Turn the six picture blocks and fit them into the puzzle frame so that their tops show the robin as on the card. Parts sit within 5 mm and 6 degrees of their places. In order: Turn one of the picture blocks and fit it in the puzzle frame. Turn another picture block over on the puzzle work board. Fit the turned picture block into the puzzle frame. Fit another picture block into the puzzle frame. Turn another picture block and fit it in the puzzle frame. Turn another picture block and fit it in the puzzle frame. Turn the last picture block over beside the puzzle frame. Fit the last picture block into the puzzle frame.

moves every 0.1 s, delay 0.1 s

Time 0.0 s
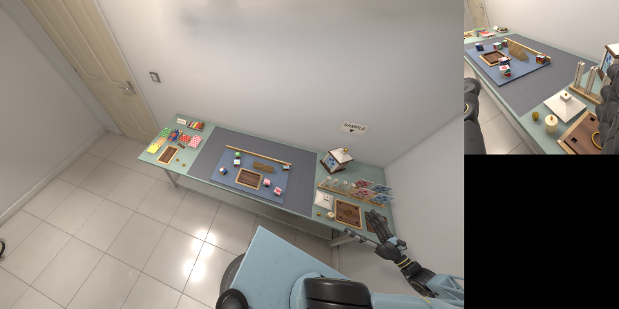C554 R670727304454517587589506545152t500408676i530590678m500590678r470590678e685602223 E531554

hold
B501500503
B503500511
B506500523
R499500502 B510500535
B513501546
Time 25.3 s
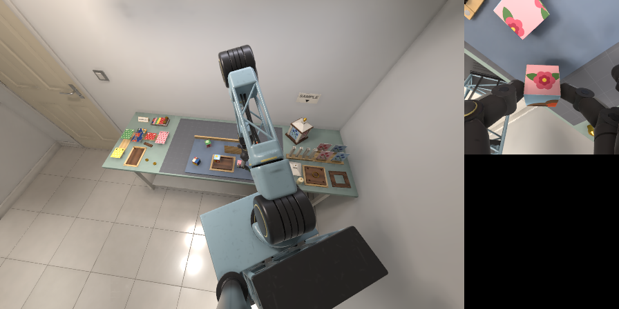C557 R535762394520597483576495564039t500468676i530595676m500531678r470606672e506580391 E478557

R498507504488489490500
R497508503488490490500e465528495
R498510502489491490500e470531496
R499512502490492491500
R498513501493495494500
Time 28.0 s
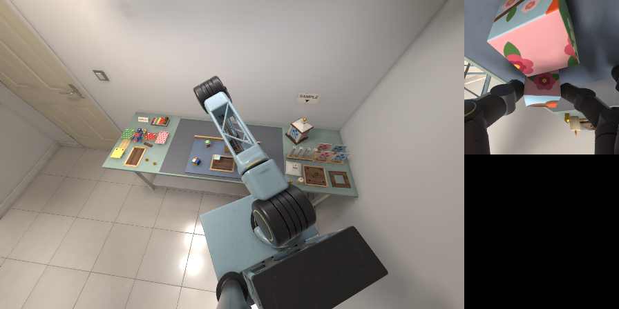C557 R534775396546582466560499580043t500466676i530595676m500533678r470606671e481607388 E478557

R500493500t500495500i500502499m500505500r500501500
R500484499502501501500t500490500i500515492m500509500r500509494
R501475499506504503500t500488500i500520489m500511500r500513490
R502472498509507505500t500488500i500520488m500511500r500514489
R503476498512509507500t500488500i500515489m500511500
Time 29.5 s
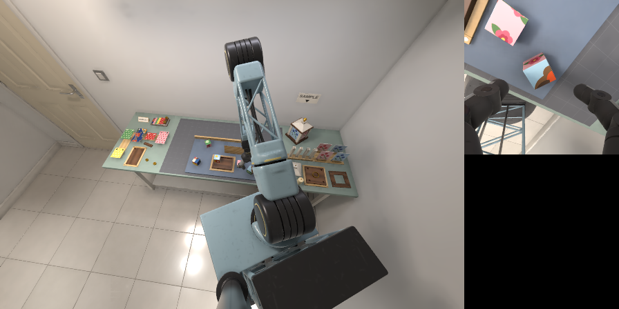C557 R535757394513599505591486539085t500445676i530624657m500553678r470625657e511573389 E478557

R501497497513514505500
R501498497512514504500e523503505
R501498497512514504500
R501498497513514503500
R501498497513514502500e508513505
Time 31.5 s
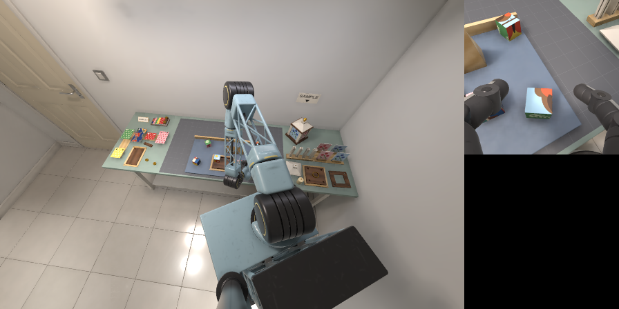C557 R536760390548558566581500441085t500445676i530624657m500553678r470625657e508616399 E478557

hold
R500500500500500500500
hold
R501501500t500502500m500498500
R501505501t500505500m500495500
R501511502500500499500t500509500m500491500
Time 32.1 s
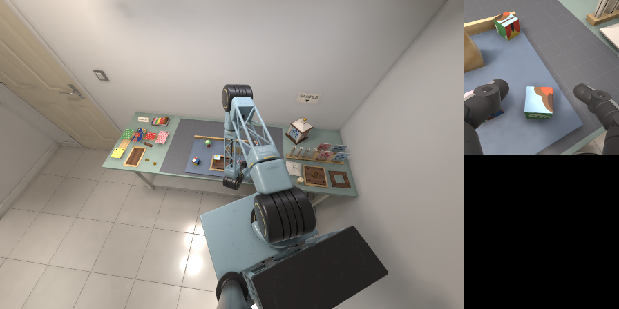C557 R536762390549557566580500440084t500445676i530624657m500552678r470625657e507619399 E478557

R500517502t500511500m500489500
R500520502t500512500m500488500
R500519501t500512500m500488500
R500515501t500512500m500488500
R500510500500500500500t500504500m500498500
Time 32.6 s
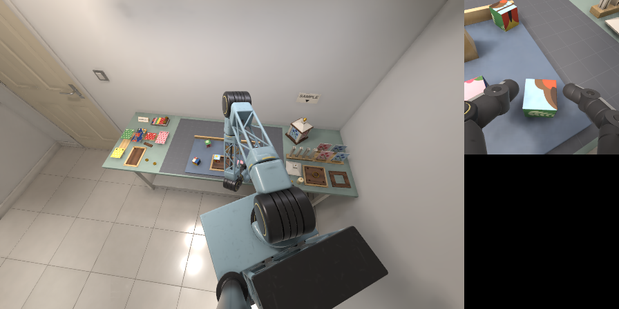C557 R536771391549557566580499440053t500460676i530624657m500537678r470625657e506627399 E478557

R500506500t500505499i500498501m500494499r500498502
Rt500502500i500501500m500499500r500500499
Rt500505500m500495500
R500500500t500504499i500501500m500496499r500499500
Rt500507498i500495504m500489497r500499501
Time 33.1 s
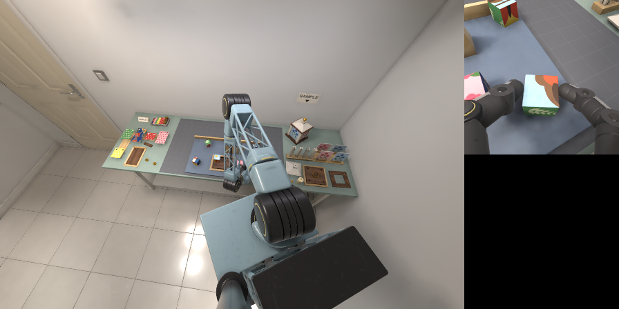C557 R536773391549557566580499440042t500466676i530625657m500532678r470621660e506630399 E478557

R500499500t500511497i500493506m500482495r500496503
R500492500i500493506m500483495r500494505
R498484500500501500500t500512497i500492506m500482495r500493505
R491474504501506499500i500492506m500483495r500495503
R483469508501510498500i500492506r500496502
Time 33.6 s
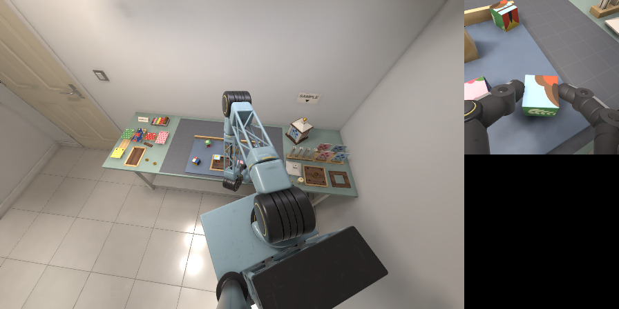C557 R535769391550557565579499439039t500467676i530615664m500530678r470612668e506627399 E478557

R475473512501515497500i500492505r500494504
R471483515501518497500i500492505r500492505
R467490517502519498500i500492505r500492504
R466494517502519498500i500492505r500496502
R465496517502519499500i500493504r500497501
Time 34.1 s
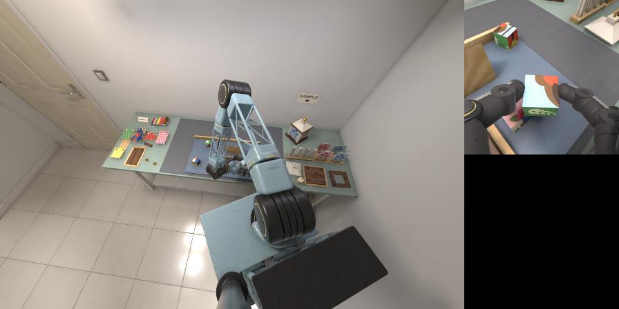C557 R521758398570553548558498418039t500467676i530604672m500530678r470601674e504614398 E478557

R465497517502518500500i500496502r500496502
R466499517502518501500
R467500517501519501500i500499500r500496502
R467502518501519502500
R467502518501518503500i500498501r500498501
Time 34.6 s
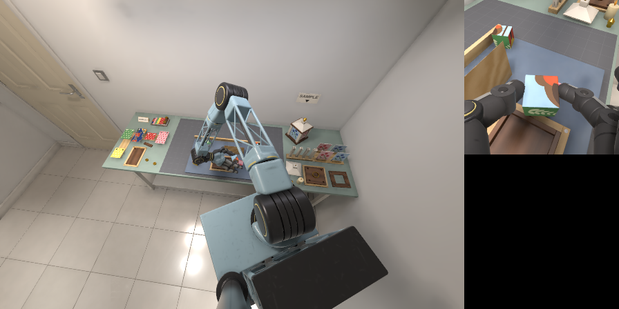C557 R503757407583552522526500403039t500467676i530598675m500530678r470597676e501618397 E478557

R468505517500518503500i500497501r500498501
R470507517500518503500
R473511515500516503500
R476514513499514503500
R485515508499509503500
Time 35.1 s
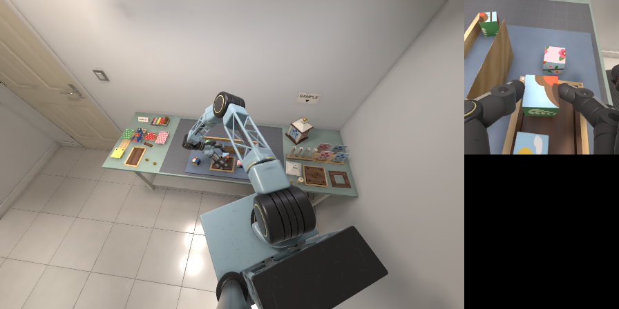C557 R487761415583556494493500400039t500467676i530595676m500530678r470595677e498629396 E478557

R494514504500504502500
R499509501
hold
hold
hold
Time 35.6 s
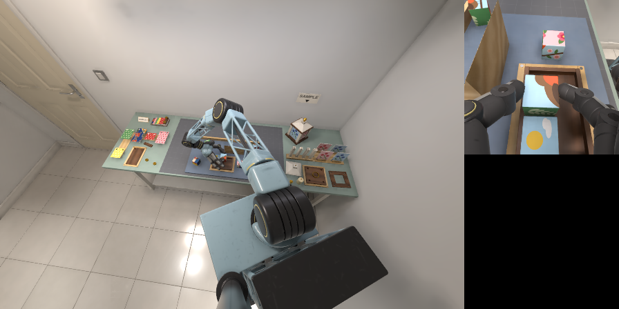C557 R484766416581558489486499401039t500467676i530595676m500530678r470595677e497637395 E478557

R500500500
R498501499501499499500
R497502498
R498504498
R500506499
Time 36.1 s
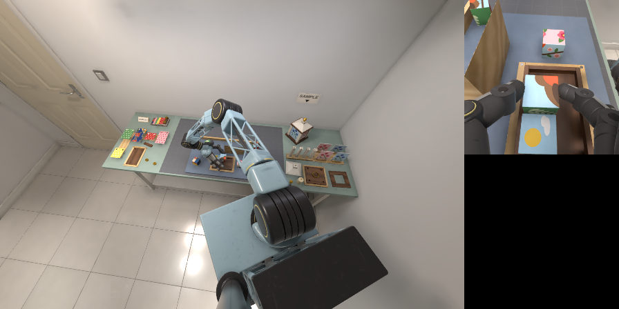C557 R483767416582557490488500401039t500467676i530595676m500530678r470595677e495638395 E478557

R500509500
R499509501
R499507502
R500505502
R500503501
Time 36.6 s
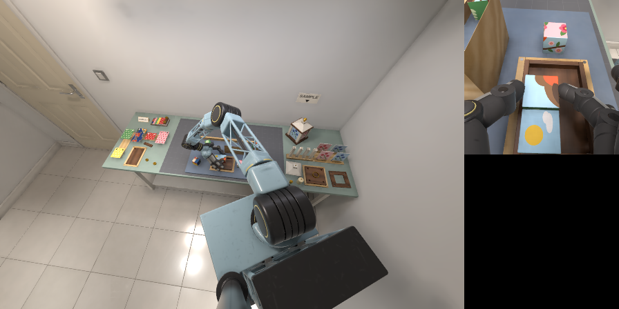C557 R483771416582557490487500401039t500467676i530595676m500530678r470595677e494641394 E478557

hold
hold
R500500500
hold
Rt500509498m500487497
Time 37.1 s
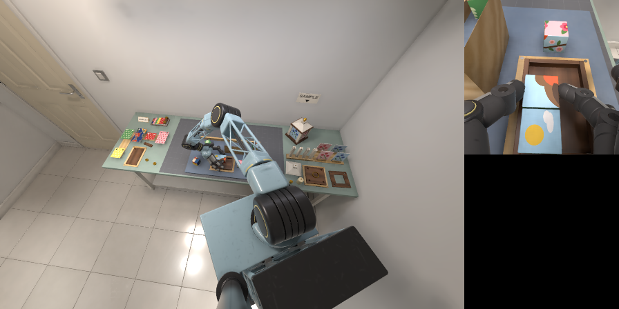C557 R483772416582557490488500401039t500467676i530595676m500530678r470595677e494642393 E478557

R500500500t500503499m500495499
R500501500t500499500m500501500
hold
Rt500499500
Rt500499500m500500499
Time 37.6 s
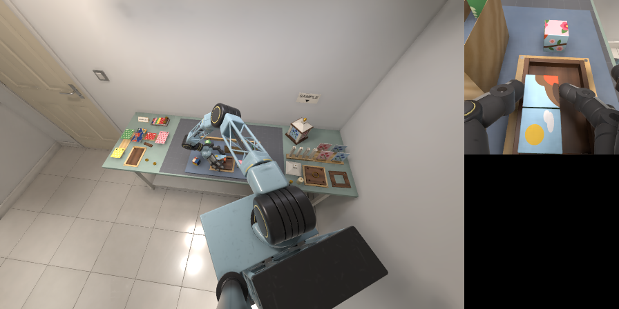C557 R483772416582557490488500401043t500466676i530595676m500532678r470595677e494643393 E478557

R500498500t500497500m500502500
R500492500t500492500i500510495m500507500r500510495
R501483500t500489500i500517491m500511500r500517491
R503468500500498500500t500488500i500517490m500512500r500517490
R507457502500494501500t500488500i500516489m500512500r500514491e514456509
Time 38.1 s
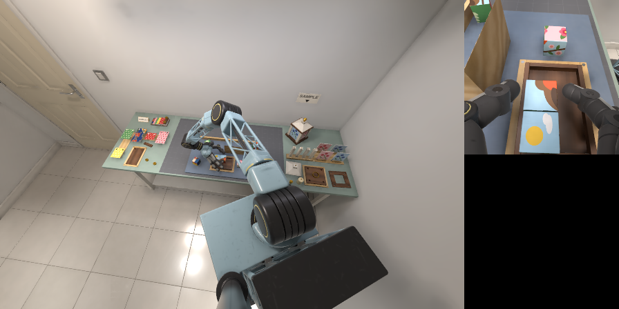C557 R483767416582557490488501401058t500458676i530606671m500540678r470607671e495639394 E478557

R513456505501489502500t500488500i500514489m500512500r500509493e519449509
R520462507501485502500i500511492r500510492
R523471508501483501500i500507494r500509493
R523479508500481501500
R523484509499481501500
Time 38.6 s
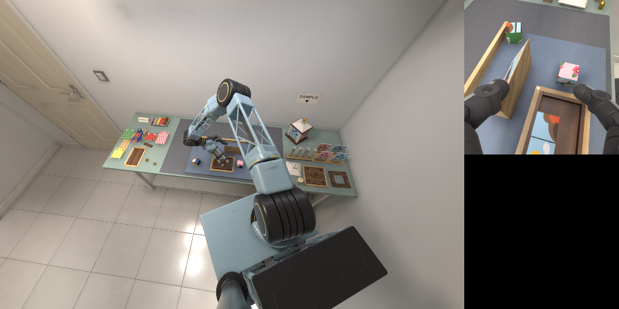C557 R492748420579560512513502401084t500445676i530624658m500553678r470623659e503615398 E478557

R524487509499481500500i500505496r500501499
R525490509498481500500i500505496
R525491509497481500500r500502498
R526492510497482499500
R526494510496482499500e521480499
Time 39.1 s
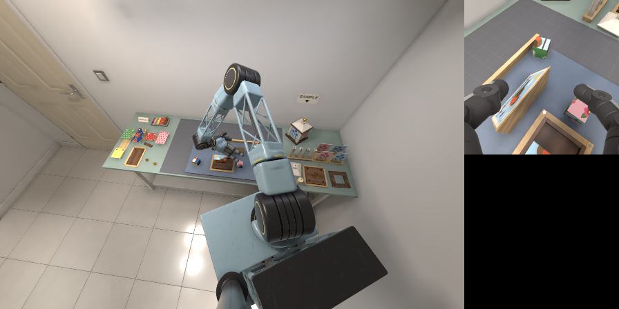C557 R504742426570561537548499412085t500445676i530624658m500553678r470623659e511599398 E478557

R526495510495482499500
R526496510495482500500
R526496510494482500500
R526497510494482500500
R526499510494482501500
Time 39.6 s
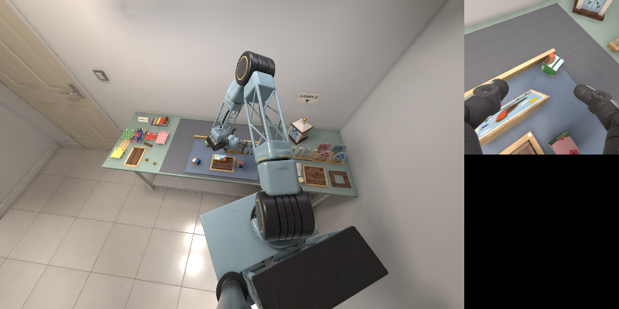C557 R518739432555565552574491434085t500445676i530625657m500553678r470623659e522587397 E478557

R525499511493482501500
R525500511493482501500
R524501510493482502500
R524503510493482503500
R524503510493482503500
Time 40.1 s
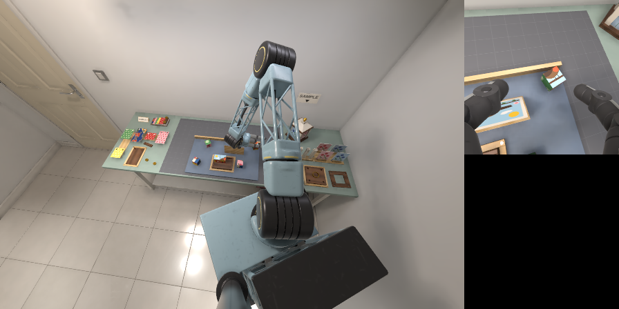C557 R530740438534573559592486464085t500445676i530625657m500553678r470623659e538578395 E478557

R523504510493482504500
R523505510493482504500
R522507510493483505500r500503497
R522510510493483505500
R522515510494482506500
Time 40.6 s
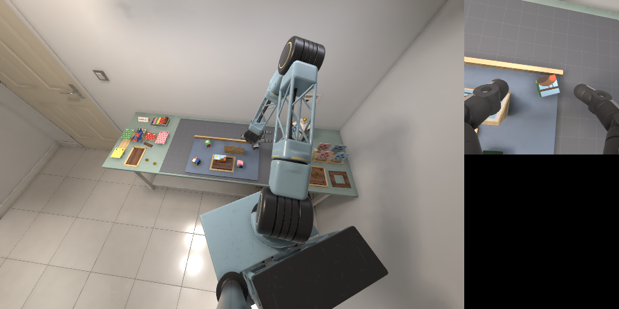C557 R542743443510582556599490497085t500445676i530625657m500553678r470623659e558573391 E478557

R521521509494483507500
R517530508495486506500
R512535507497490505500
R505531504499495503500
R502520502
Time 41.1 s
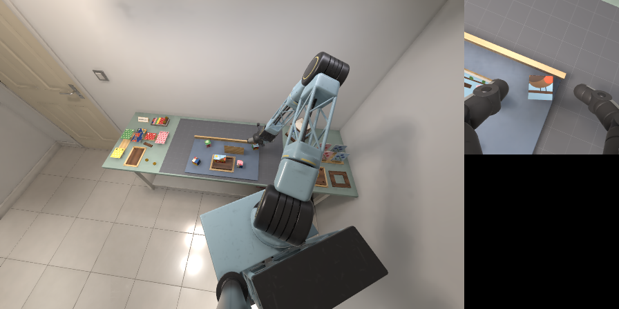C557 R550757446489587549597499522085t500445676i530625657m500553678r470622659e583585388 E478557

R499509500
hold
R500500501500500500500
R500500501
hold
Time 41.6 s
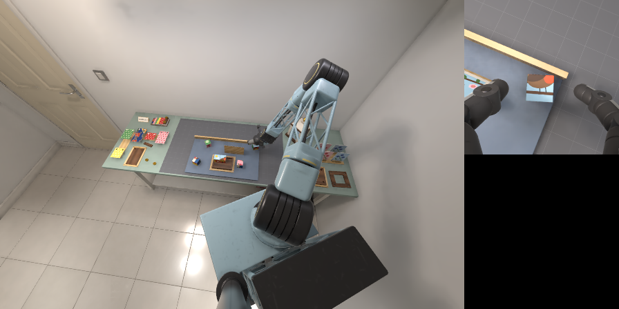C557 R550761447489587549597500523085t500445676i530625657m500553678r470622659e586591389 E478557

hold
hold
R500506500t500504500m500496500r500502498
R499512501500501500500t500507500m500493500
R499518501t500510500m500489500
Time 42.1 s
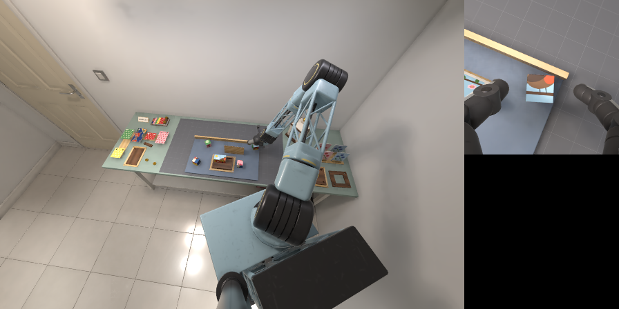C557 R550763447489587549597500523082t500446676i530625657m500552678r470622660e586592390 E478557

R499520501t500512500m500488500r500503497
R500519501t500512500m500488500
R500516501501501500500t500512500m500488500
R500511500t500512500m500489500
R499506499t500502500m500498500
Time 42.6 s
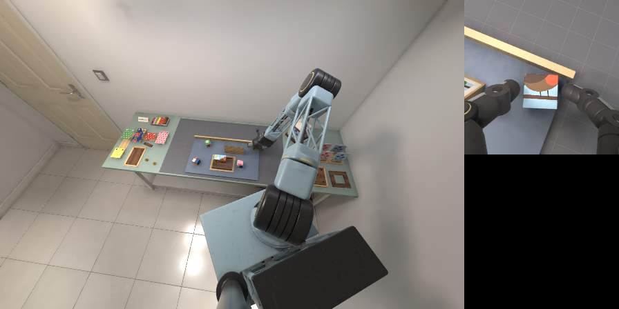C557 R550772447489586549598500522050t500461676i530625657m500535678r470621660e586601392 E478557

R500502500t500506499i500498502m500492499r500502498
Rt500502500i500500499m500498500r500504497
R500500500t500507499i500498502m500491498r500502498
Rt500510497i500494505m500486496r500498502
R500499500t500512497i500492506m500483495r500492506
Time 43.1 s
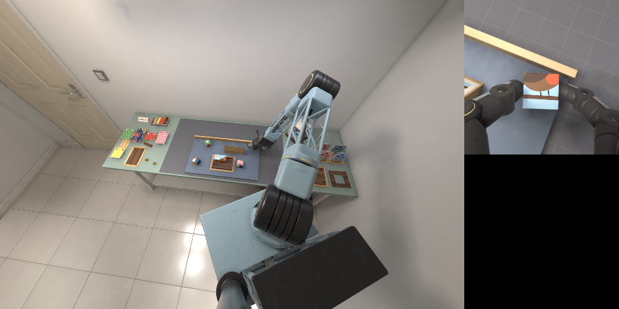C557 R550773447489586550598500521041t500466676i530621660m500530678r470622659e586603392 E478557

R500492500t500512497i500491507m500482495
R499482499i500492506r500492506
R497468498i500492505r500492505
R493457495499501500500i500492505r500492505
R484453489499502500500i500493504r500492505
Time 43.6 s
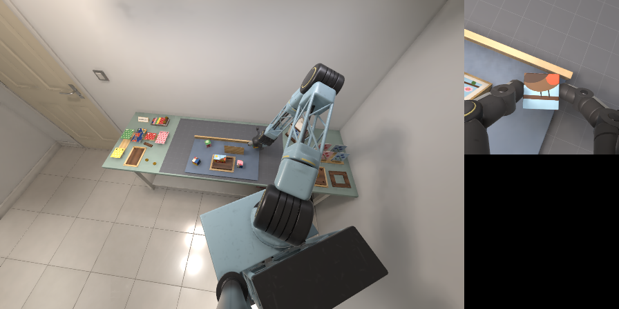C557 R549763447490586550598500521039t500467675i530609669m500530677r470610668e586596390 E478557

R474457481499504500500i500493504r500492505
R465467475500505500500i500494504r500492505
R460476472500506500500i500494503r500492504
R457484470499506500500
R455489469499507500500i500499500
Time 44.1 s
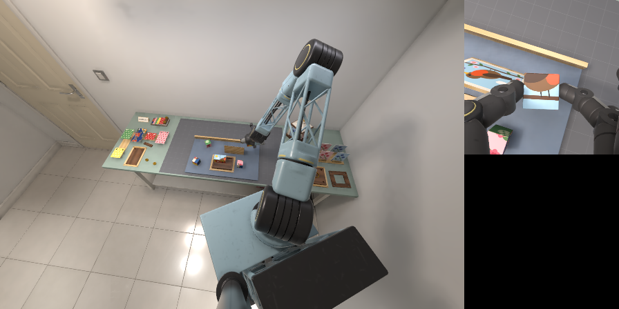C557 R533745435493586550599500513039t500467675i530599675m500530677r470599675e572575389 E478557

R454494468500507500500i500498500r500497501
R453497468500507500500
R454500468500507500500i500496501
R454504468500506500500
R455508468500506499500
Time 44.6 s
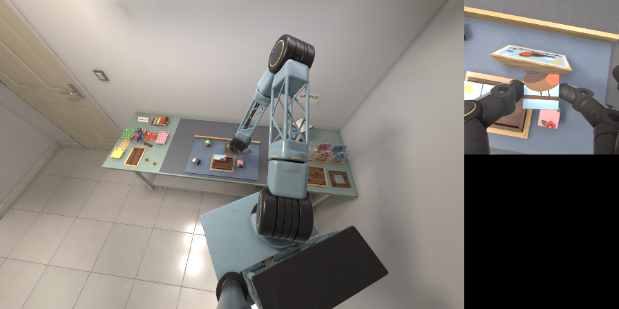C557 R509743418500586550600501500039t500467675i530595676m500530677r470595676e550573392 E478557

R456513469500507499500
R458521472500506500500
R463530475500505500500
R475537482500504500500
R486540490
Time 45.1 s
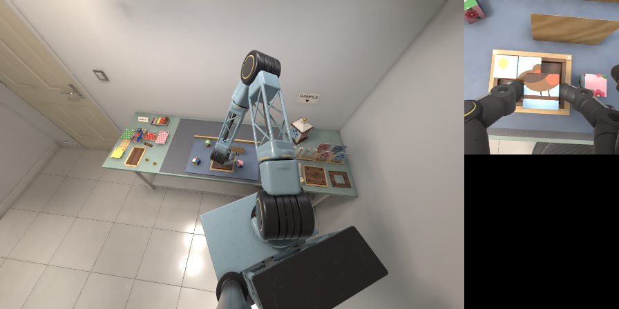C557 R487754403506587550599500489039t500467675i530594676m500530677r470595676e527587397 E478557

R494532496
R499520499
R500509499500500501500
hold
hold
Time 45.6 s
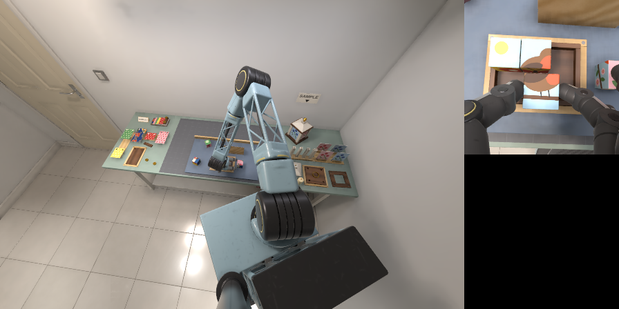C557 R485766401506586550599500488039t500467675i530594676m500530677r470595676e522603400 E478557

hold
R497500502502500500500
R495501505504500500500
R494502505504500500500
R495503504503501500500
R498505502
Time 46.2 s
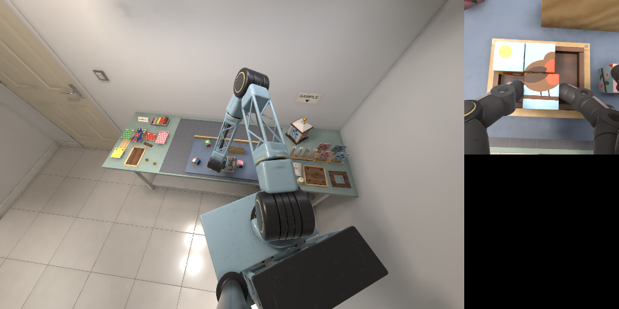C557 R483767403506584553599501488039t500467675i530594676m500530677r470595676e521605400 E478557

R500508501
R500509501498500500500
R500508501495500500500
R500505502496500501500
R500503501497499501500
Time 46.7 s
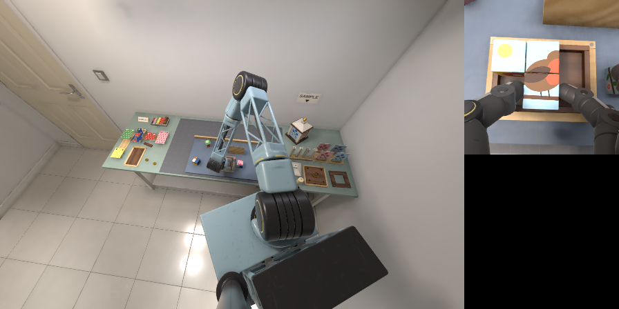C557 R483771404507585552599500487039t500467675i530594676m500530677r470595676e520608401 E478557

hold
hold
hold
R500501500t500506499m500491498
Rt500501500m500499500
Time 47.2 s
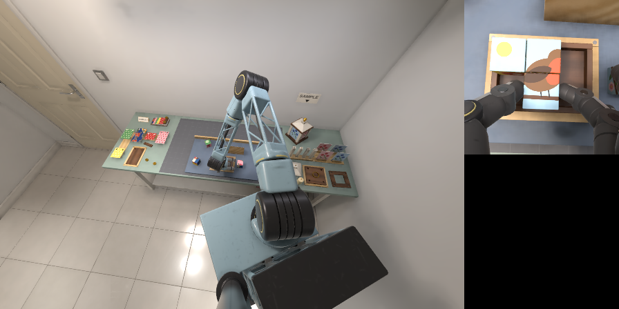C557 R483771404506587549599501487039t500467675i530594676m500530677r470595676e521608401 E478557

Rt500499500m500501500
hold
Rt500499500m500501500
R501499500t500499500i500502499m500501500r500502499
R501493500t500495500i500504498m500505500r500504498
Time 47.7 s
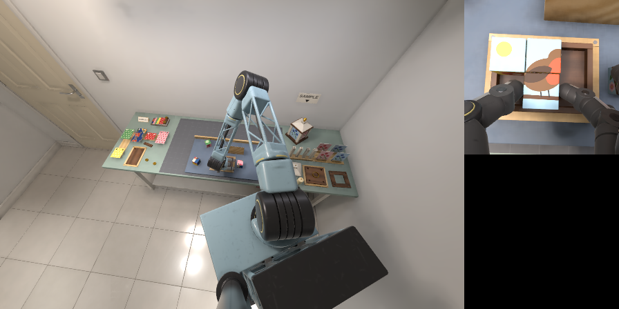C557 R483772404506587549599501487044t500465676i530594676m500532678r470595676e521608401 E478557

R501485500500502499500t500490500i500514493m500509500r500515492
R503475500501506498500t500488500i500522488m500511500r500520488
R504470501501511497500t500488500i500520488m500512500r500519488
R507475501501515496500t500488500i500515489m500512500r500516489
R508484501502517495500t500490500i500509493m500511500
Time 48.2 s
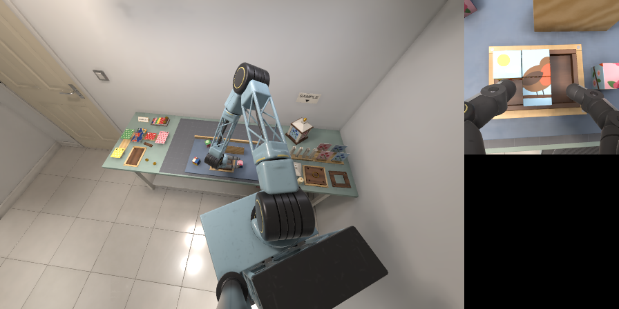C557 R484761404514586549597498476068t500453676i530616664m500545678r470616664e520599400 E478557

R509490502502518495500i500506495r500506495e491499498
R509493501502518495500i500504497e492503499
R509494501503518495500r500502498e492505500
R509495502503518495500r500504497e492506500
R509497502503518496500
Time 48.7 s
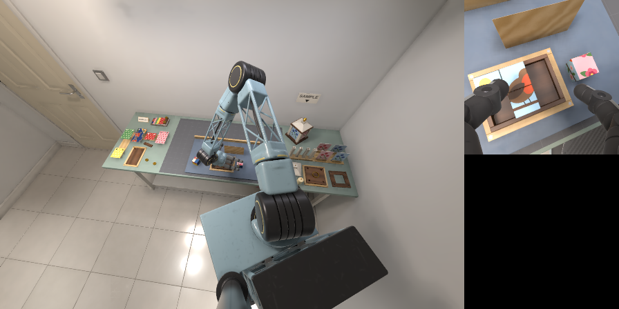C557 R490756404536582544584492446085t500445676i530624657m500553678r470622660e516598398 E478557

R509497501504518496500r500502498
R510497501504518496500i500501499
R509498501504518496500
R510499502504518496500
R510499502504517495500i500502498
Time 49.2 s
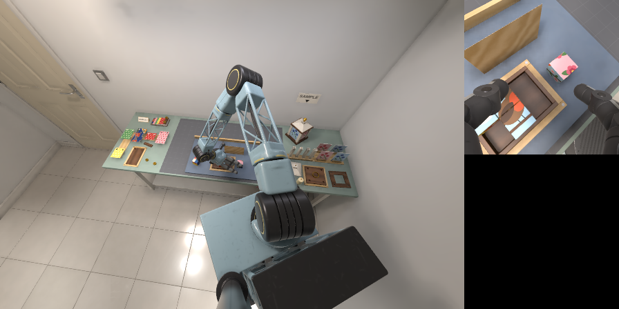C557 R495755405555576534560492421085t500445676i530623658m500553678r470625657e513601399 E478557

R510500502503517495500
R510501502503518496500
R511501502504518496500
R511501502504517495500
R510502502504517495500e504517503
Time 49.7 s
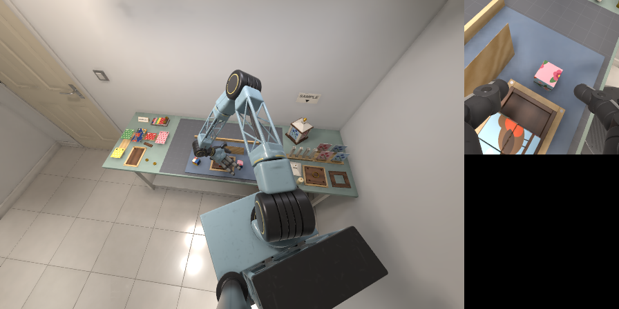C557 R501755406570569518531494405085t500445676i530623659m500553678r470625657e513607399 E478557

R510503503503517495500e505519503
R511505503503518494500
R511507502503517494500
R510509502503516494500
R509512502502514495500
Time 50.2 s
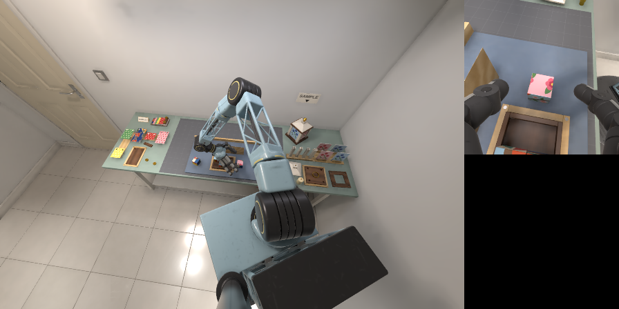C557 R507757406579561498499498400085t500445676i530623659m500553678r470625657e515616401 E478557

R506514502501509496500
R503513501501504498500
R501508500
R501503500500500500500
R500500500
